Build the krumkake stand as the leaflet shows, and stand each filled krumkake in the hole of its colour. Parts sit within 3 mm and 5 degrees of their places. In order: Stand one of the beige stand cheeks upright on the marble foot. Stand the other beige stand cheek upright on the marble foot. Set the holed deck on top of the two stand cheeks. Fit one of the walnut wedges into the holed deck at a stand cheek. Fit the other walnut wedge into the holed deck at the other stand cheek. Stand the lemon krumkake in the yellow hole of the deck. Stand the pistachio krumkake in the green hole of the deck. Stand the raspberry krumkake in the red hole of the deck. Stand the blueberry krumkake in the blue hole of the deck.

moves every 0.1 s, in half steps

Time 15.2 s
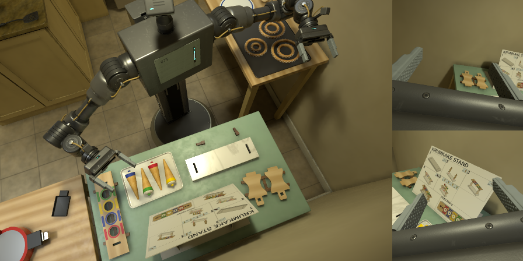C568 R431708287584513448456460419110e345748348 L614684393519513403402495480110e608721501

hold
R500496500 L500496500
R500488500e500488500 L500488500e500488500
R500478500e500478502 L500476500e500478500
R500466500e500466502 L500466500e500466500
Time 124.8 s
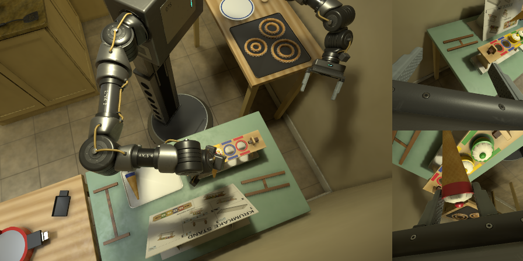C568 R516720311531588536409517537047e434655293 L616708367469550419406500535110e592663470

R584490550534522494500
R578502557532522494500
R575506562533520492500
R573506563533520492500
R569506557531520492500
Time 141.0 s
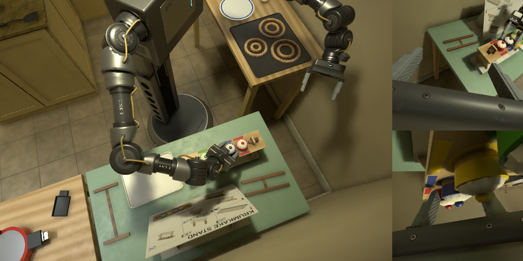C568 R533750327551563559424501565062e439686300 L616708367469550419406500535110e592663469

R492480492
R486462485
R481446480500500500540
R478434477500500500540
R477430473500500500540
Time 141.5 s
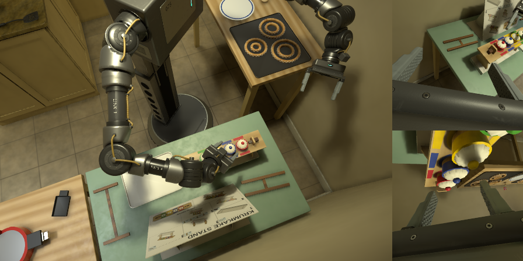C568 R529738322551563558424502565078e434680297 L616708367469550419406500535110e592663469

R480444478500500500539
R486458485
R494480493
hold
hold
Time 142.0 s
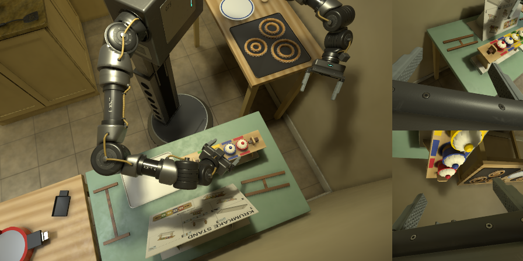C568 R526731319551563558424502565110e431675296 L616708367469550419406500535110e592663469

hold
hold
hold
hold
hold
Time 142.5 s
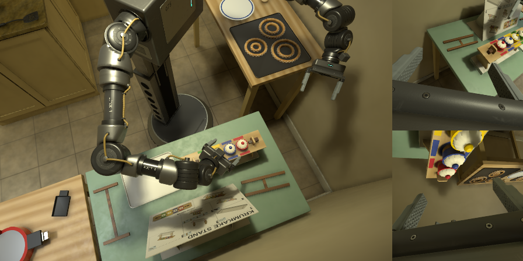C568 R526731320551563559424502565110e431675296 L616708367469550419406500535110e592663469

hold
hold
hold
hold
hold
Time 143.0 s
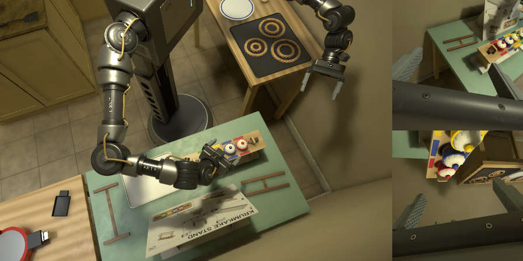C568 R526731320551563559424502565110e431675296 L616708367469550419406500535110e592663469

done
